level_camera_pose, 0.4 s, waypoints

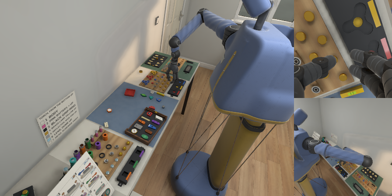R 293 988 1482, -1 100 0, 59 0 -81, 23, tips 0 -24 177, 15 22 178, -15 22 179. Base. Camera 1901, 5 63 77, 100 -7 0
R573747620499600500559500419023t500500500i500500500m500500500 B500500500

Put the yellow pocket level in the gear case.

R568748613500600499597500476023t500500501i500501500
